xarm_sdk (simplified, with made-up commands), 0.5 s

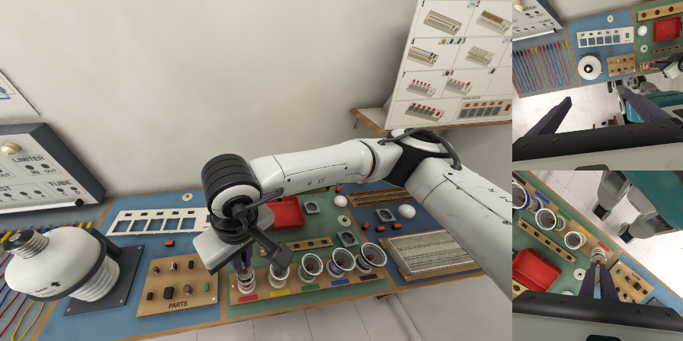R 297 9 134, 0 0 -100, -54 84 0, 11. L 268 350 450, 0 0 -100, 0 -100 0, 128. Base. Head -6 43. Camera 152 -8 550, 73 -7 -68, -10 -99 0
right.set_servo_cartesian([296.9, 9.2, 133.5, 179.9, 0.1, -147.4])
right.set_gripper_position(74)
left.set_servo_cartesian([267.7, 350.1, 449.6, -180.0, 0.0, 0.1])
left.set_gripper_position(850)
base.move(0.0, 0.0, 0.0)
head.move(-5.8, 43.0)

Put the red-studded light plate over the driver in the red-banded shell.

right.set_servo_cartesian([298.9, 8.8, 115.7, 179.9, 0.1, -147.4])
right.set_gripper_position(0)
left.set_servo_cartesian([267.5, 350.4, 449.8, -180.0, 0.0, 0.1])
base.move(-0.1, 0.0, 0.0)
